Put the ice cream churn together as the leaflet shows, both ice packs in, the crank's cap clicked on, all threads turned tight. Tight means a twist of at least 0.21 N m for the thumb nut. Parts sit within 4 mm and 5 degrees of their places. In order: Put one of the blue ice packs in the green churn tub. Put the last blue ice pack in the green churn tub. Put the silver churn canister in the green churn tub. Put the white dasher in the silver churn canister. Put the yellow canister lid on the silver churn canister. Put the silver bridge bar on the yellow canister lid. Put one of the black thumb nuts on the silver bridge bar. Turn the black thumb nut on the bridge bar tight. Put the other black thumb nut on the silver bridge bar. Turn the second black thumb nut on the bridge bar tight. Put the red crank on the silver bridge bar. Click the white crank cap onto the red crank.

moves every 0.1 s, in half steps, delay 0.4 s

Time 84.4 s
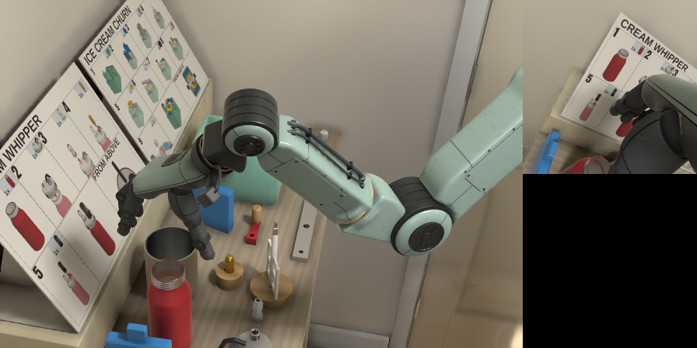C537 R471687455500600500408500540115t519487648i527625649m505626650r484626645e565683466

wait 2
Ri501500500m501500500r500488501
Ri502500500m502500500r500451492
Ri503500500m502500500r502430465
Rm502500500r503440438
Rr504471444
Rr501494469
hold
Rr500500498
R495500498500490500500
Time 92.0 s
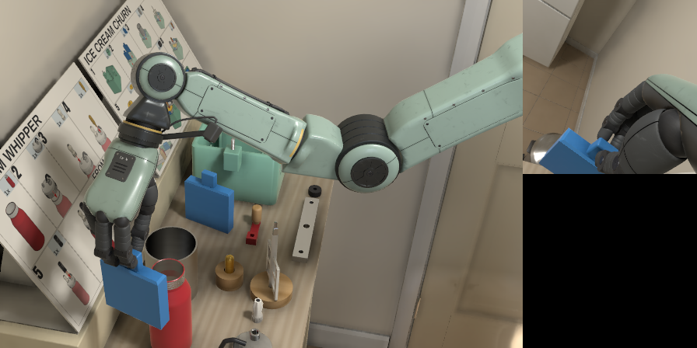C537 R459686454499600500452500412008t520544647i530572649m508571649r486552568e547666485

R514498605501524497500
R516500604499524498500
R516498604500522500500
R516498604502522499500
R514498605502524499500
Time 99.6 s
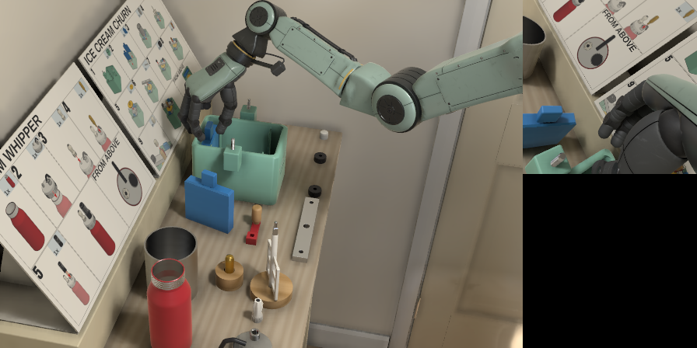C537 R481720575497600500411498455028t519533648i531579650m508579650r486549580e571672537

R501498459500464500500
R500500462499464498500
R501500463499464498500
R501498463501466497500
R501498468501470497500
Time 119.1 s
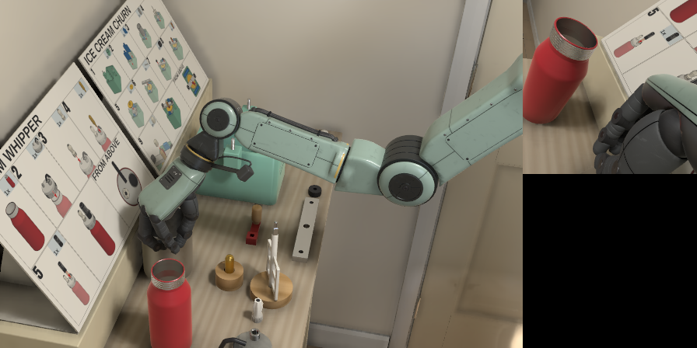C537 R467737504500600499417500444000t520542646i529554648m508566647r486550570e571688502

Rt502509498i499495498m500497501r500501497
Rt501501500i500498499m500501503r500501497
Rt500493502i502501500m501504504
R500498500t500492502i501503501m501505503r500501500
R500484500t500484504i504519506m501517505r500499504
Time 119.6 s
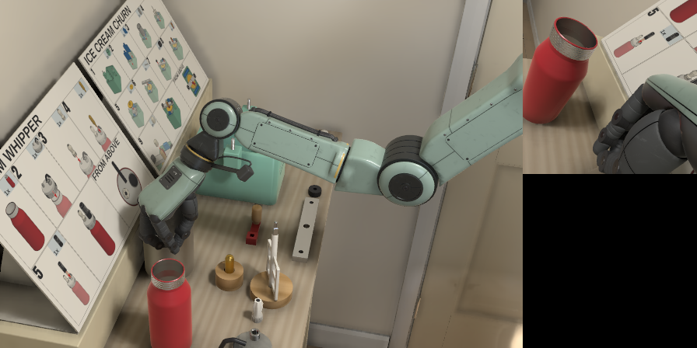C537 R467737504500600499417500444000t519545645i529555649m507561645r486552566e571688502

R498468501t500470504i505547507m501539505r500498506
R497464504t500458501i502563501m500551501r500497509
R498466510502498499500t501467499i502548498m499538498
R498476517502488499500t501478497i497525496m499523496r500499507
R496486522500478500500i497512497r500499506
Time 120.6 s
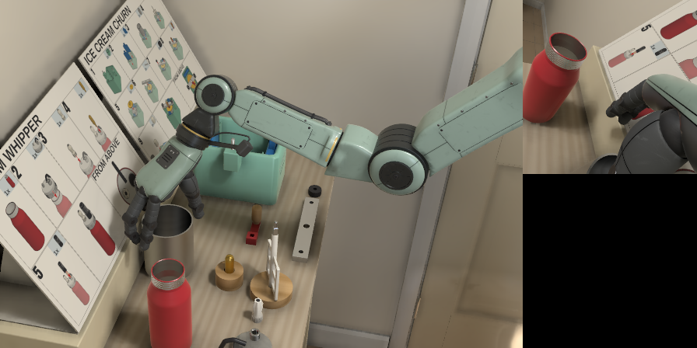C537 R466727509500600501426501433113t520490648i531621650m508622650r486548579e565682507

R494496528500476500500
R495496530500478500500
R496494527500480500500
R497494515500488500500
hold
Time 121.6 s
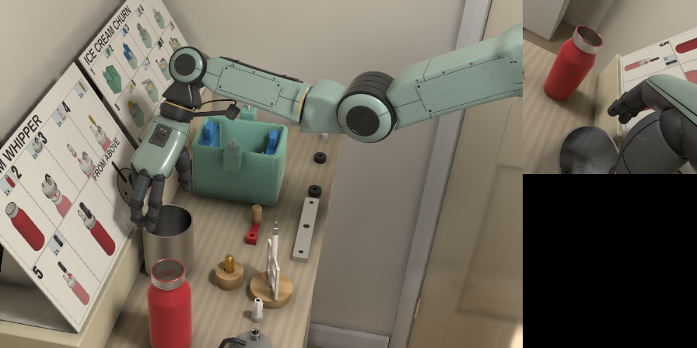C537 R463725521500600500451500413114t520490648i530622650m508623650r486548580e553666517

R499534498500500500500t500505500i500496500
R500530500i500498499
R500524500i501503498
R501516502t500501500i501508498m500499500
Rt500506502i500505499m500496501r500500498
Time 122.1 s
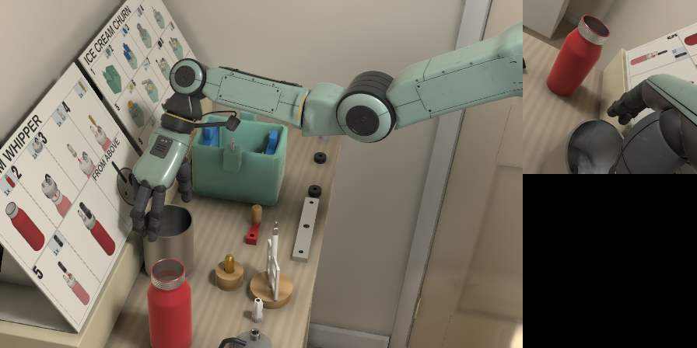C537 R463733521500600500451500413104t520494649i530616652m508618650r486548580e553665517

Ri500504499m500497500r500500496
Rt500507501i500499500m500496500
Rt500506500i500498500r500500497
Rt500506500i500498500m500496500r500501498
Rt500506500i500498500m500495500r500501498
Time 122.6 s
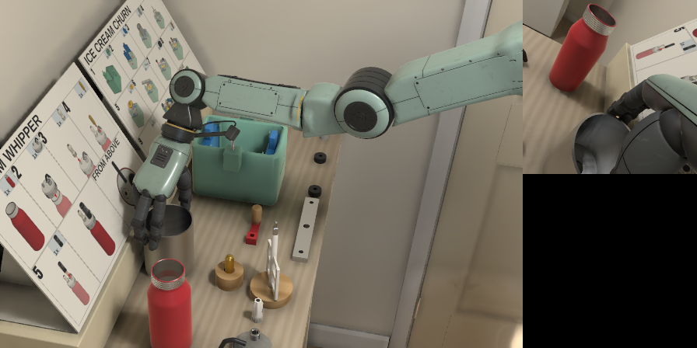C537 R463737521500600500450500413100t520498650i530620651m508615650r486548578e552664518

Rt500508501i500497501m500494500
Rt499509501i500497501m500493500
Rt499511501i500496501m500492500r500500499
Rt499512500i500496500m500492500
Rt500513501i500496500m500491500
R501484502t500514500r500501499
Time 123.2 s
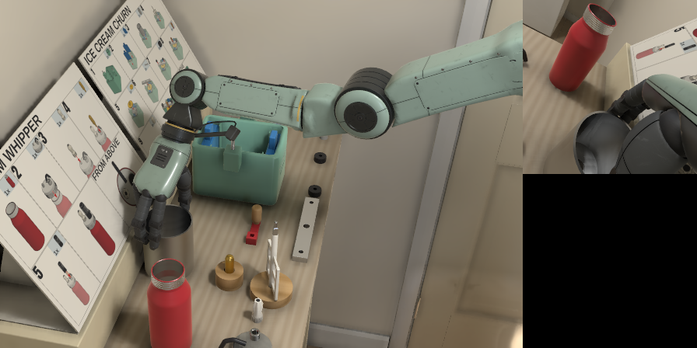C537 R463737521500600500450500413095t520501650i530617651m508615650r486549574e552664518

R505458509500504500500t500516501i500496501m500489500
R508434520500508500500
R516418530500512500500t500517501i499494501m500488500r500500499
R518410535500516500500t501519500i499493500m500487499
R520406539499518498500
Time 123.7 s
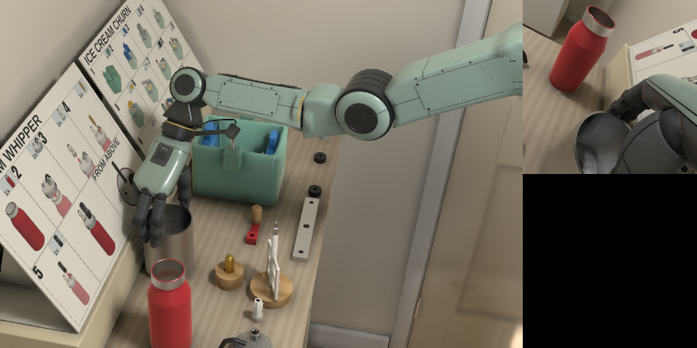C537 R464733522500600500449500414094t520502649i531615651m508614650r486550573e554666517

R521404541499518498500t501521500i499493501m500487499r500500499
R520402544499518498500t500522500m500486499r500500498
R523406549499518498500t500524500i500492501
R526412554500520500500
R531422565500522500500t500526500i500491501m500485499r500501499
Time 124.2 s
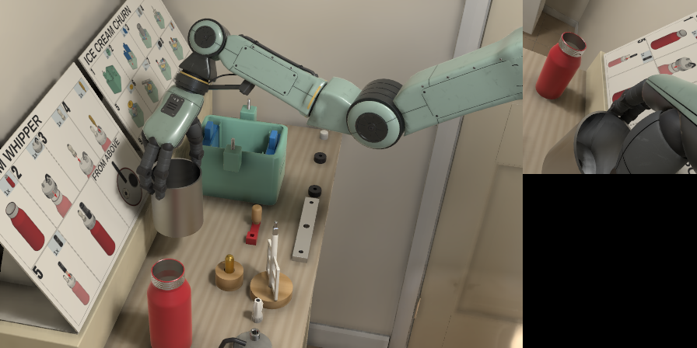C537 R469709531500600501437500422093t521502649i530614651m508614650r486550571e559671521

R540440576499520498500
R545462587499516498500t500528499i499490501m500484499r500501499
R546484593499516498500
R547494595500518500500t500530499i499489502m500483499r500500499
R547498595500518500500
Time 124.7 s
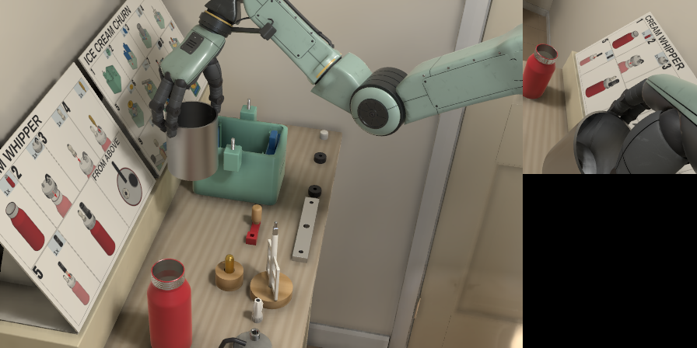C537 R477687548500600500423500436092t520502649i531614651m508614650r486551569e562668530

R547500595500518500500t499531499m501482499
R546506593500518500500
R544522585502520499500
R534548566502520499500
R522564543502518499500
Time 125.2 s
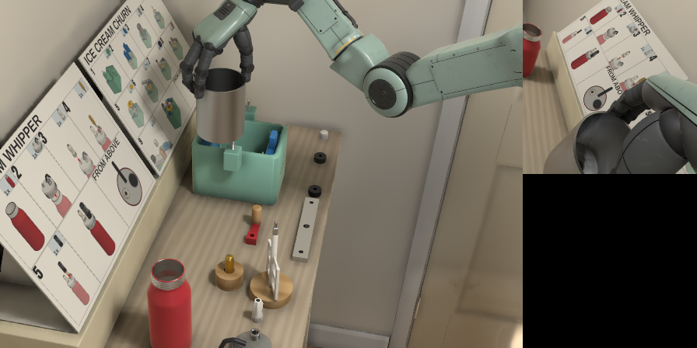C537 R490685574500600499414499449092t520503649i531614651m508614650r486551568e570667542

R510556520502514499500
R502538504502508499500
R501518497
Rt502531499r500501499
R500498500501500502500
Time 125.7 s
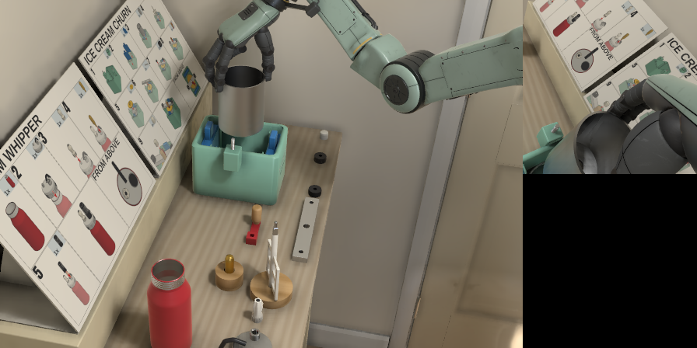C537 R498697590500600499406500465092t519503649i531614651m508614650r486551568e578670545

hold
hold
hold
hold
R501498497
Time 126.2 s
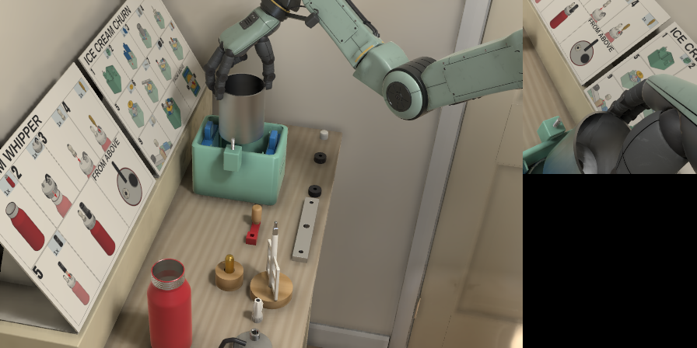C537 R498700590500600500406500466092t520503649i531614651m508614650r486552567e578672544

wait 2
R500510500
R498528501
R500548500
R500560500
R502566499
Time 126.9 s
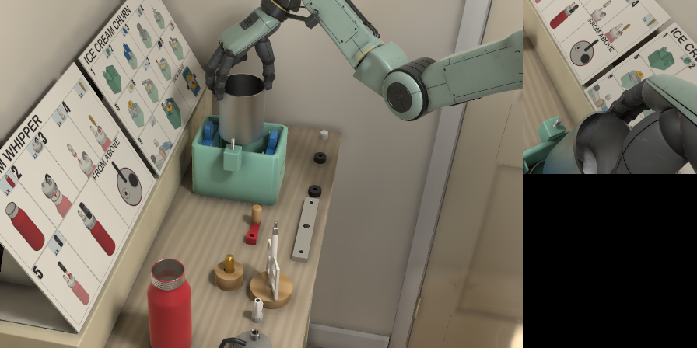C537 R498700590500600500406500466092t520503649i531614651m508614650r486552567e579672544

R502568499
R500566500
R500560500
R502544499501500502500
R502530499
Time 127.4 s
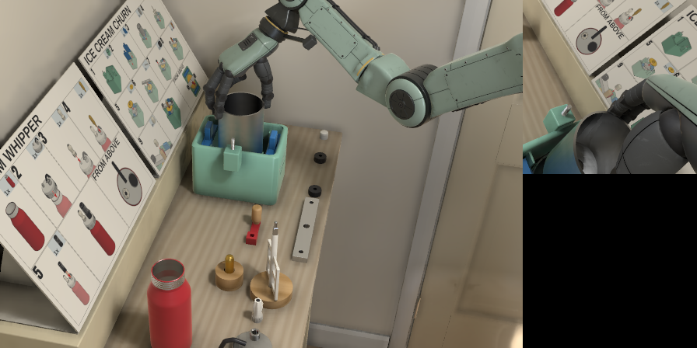C537 R498716590500600500406500466092t520503649i531614651m508614650r486552567e581676542

R500520500
R500518500
R500516500
R500516500
R500508500
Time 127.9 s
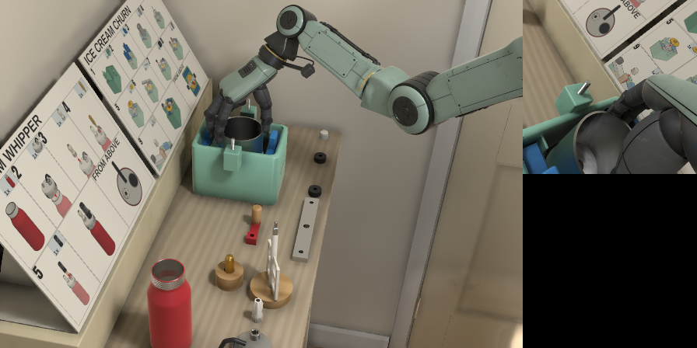C537 R498730590500600500406500466092t520503649i531614651m508614650r486552567e582677541

hold
hold
hold
R500500500t501523500i498491501m500486499
Rt500508500i499497500m500495500
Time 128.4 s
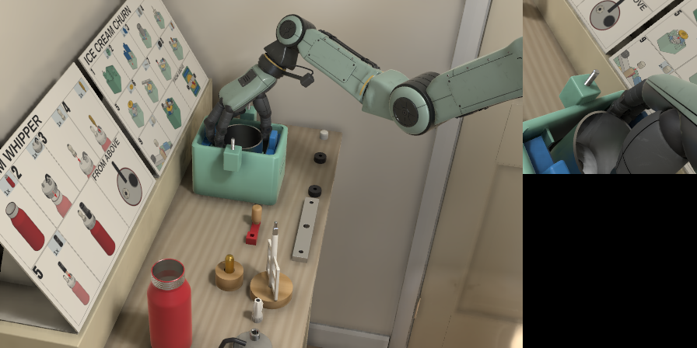C537 R498733590499600500406499466092t520503649i531614651m508614650r486552567e582677541

Rt500499500i500501500m500501500
hold
Rm500501500
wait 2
R500474500
R501446497
R502428490
R505424475t499499500i500503499m500498500r500496513
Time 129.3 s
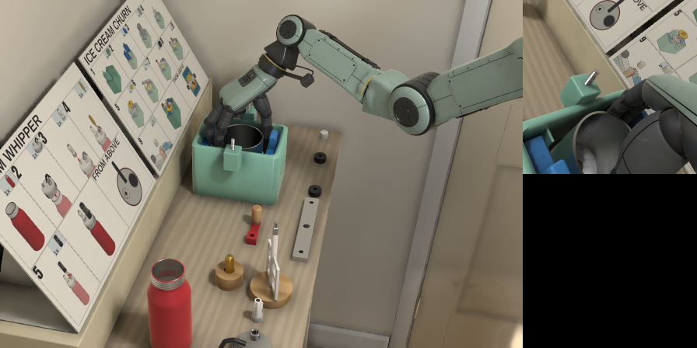C537 R498733590499600500406499466096t520500649i531616651m508615650r486552567e582677541

R509436448t499502499i500500499m500495500
R514456423t499505499i500496499m500492500r500498510
R518478405499498498500t500509499i500492499m500490500
R520492395t500510500i500490500m500489500
R522502391t500511500i500490500m500489500
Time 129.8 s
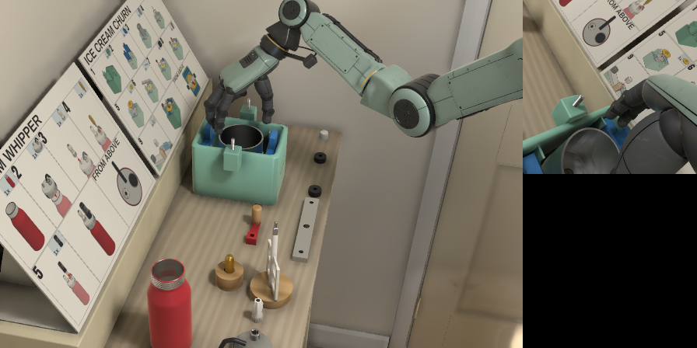C537 R499717586499600501406499466096t520501649i531617651m508615650r487549574e583680537

R522504391496498497500t500511500i500489500m500489500
R521502392t500510500i500489500m500489500
R521502392t500509500i500489500m500489500
R521504392t500509500i500489500m500489500
R521502392t500509500i500489500m500489500
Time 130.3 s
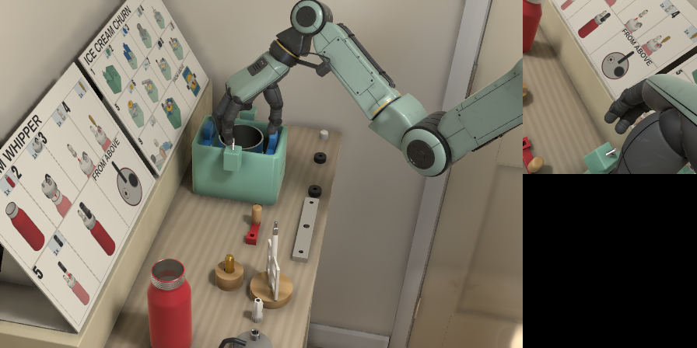C537 R504713559499600501406499466068t519514649i531603650m508599650r487548580e590693521

R521500392497498499500t500509500i500489500m500495500
R521502392t500502500i500494500m500495500
R522502399499498498500t500503500i500494500m500498500
R520500404t500501499i500498499
R515500425t501509498i499494499m500496498r500500498
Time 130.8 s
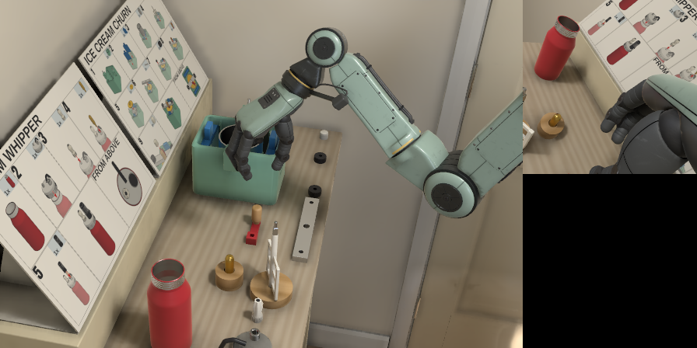C537 R509712530500600500406500465037t520528649i531586650m508582650r487548580e599702505

R509500448498498501500t500501500i500499500m500499500r500500501
R504500473t500502500i500499500m500498499r500500501
R503502492t500507499i500496499m500496499r500500498
Rt500499500i500501500m500501500r500499500
Rt500497501r500500501
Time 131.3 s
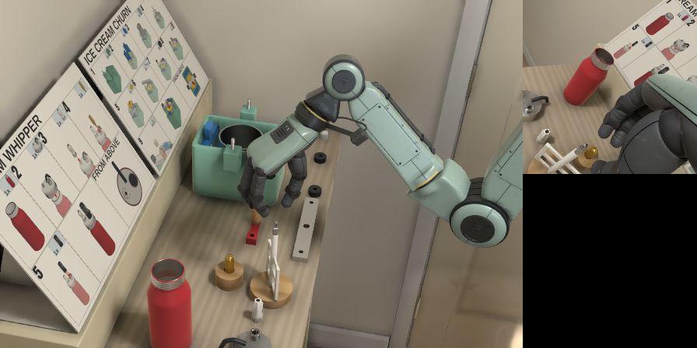C537 R514713505500600501407500464023t520535648i530577649m508577649r487549579e606705494

Rr500500502
Rm500502501
R500508500
R500532500
R503550501t500504500i500498500m500497500
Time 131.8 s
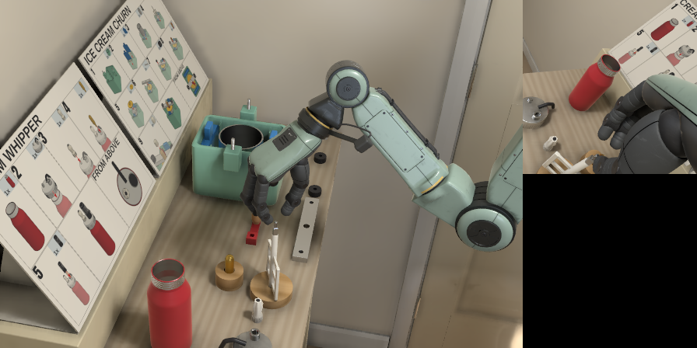C537 R515713503500600500407500463024t520535648i531578650m508577649r487548580e607705494

R503552501t500506500i500496500m500495500
R502546499500500500500i500496500m500495500
R500538500t500501500i500499500m500499500
R500530500500500500500t500505499i500498500m500497499r500500498
R500516500t499500500m500499500r500500499
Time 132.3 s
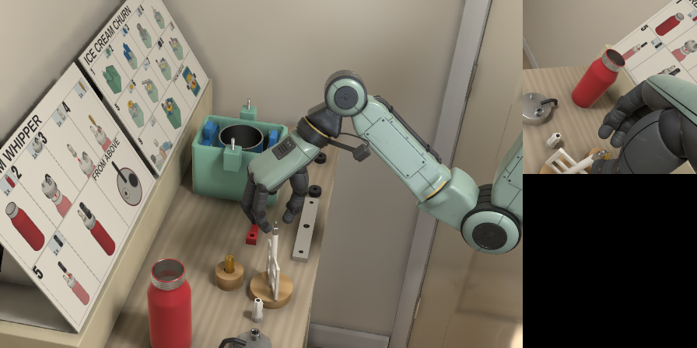C537 R515720503500600500407500463023t520535649i531578650m508577650r487548580e611707492

Rt500503499m500498499
Rt500499500m500501500r500500501
Rt500501500i500498500m500498500
Rt500502500i500496500m500496500
Rt500503500i500495500m500496500
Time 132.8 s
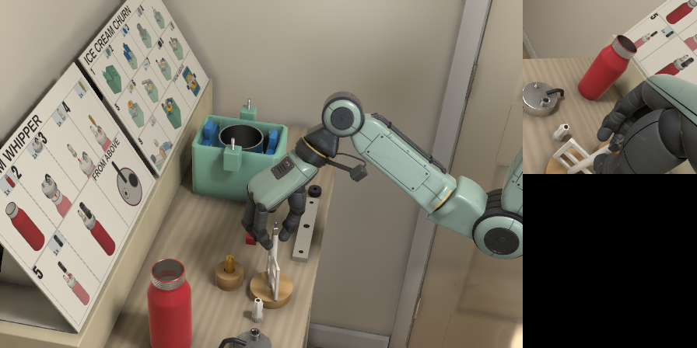C537 R515728503500600500407500463014t520540648i531573650m508573650r487548579e614707491

Rt500503500i500495500m500495500
Rt500503500i500495500m500496500
Ri500495500m500495500
Rt500498500i500495500m500501500
Rt500502499i500499499m500499499
Rt500507498i499499499m500498499r500500497
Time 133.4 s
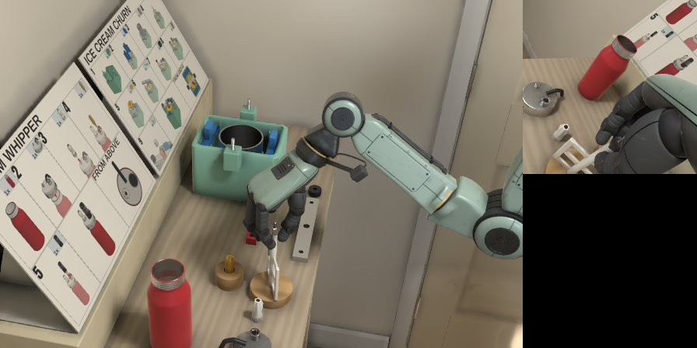C537 R515728503500600500407500463006t520543648i531568650m508568650r487548580e614707491

Rm500497499r500500496
hold
Ri500498499r500500496
hold
Rr500500497
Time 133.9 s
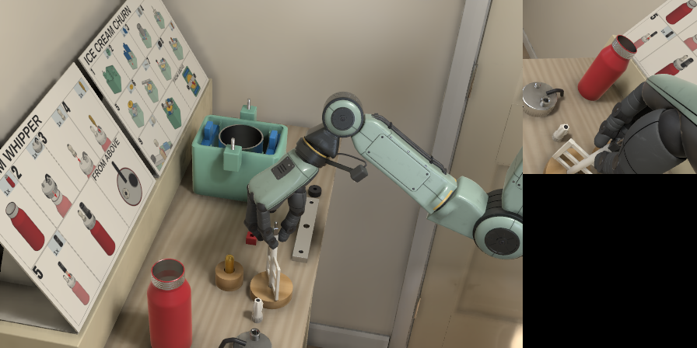C537 R515728503500600500407500463003t520544648i531565650m508567650r487548578e614707491

Rr500501497
R500492500
R500470500i499497499m499496498r500501497
R500444500r500501498
R500424500500498500500r500501498
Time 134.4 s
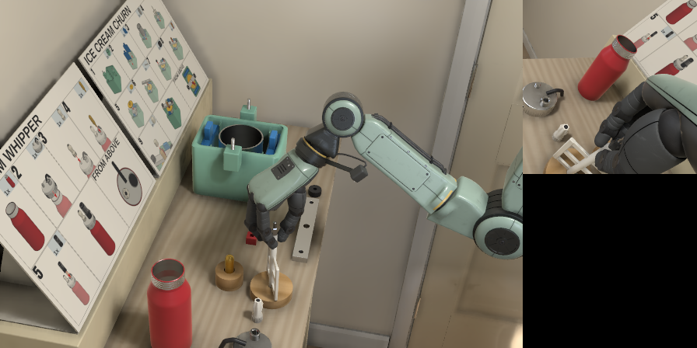C537 R515728503500600500407500463002t520545648i531565650m508567650r487548573e614707491

R500412500499498503500t501507498r500501498
R501404502498498505500r500501498
R500402504498500510500r500501499
R500402513498500514500i499497499
R498412530498500514500
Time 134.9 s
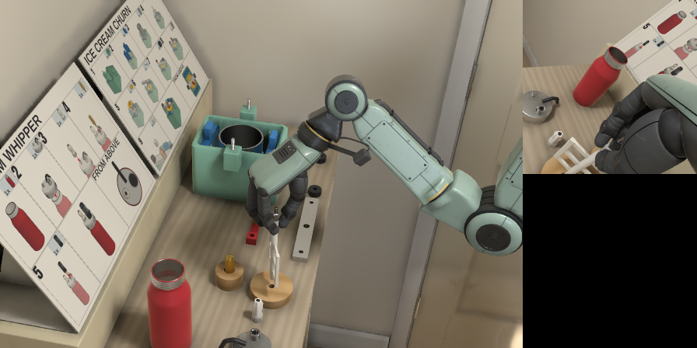C537 R515715503499600500407499463002t520545648i531565649m508566649r486550569e607705494

R489434562497500508500
R483460585499498503500t500505498
R479480599t500506498
R480492601501498497500t500507498
R481496598503496496500
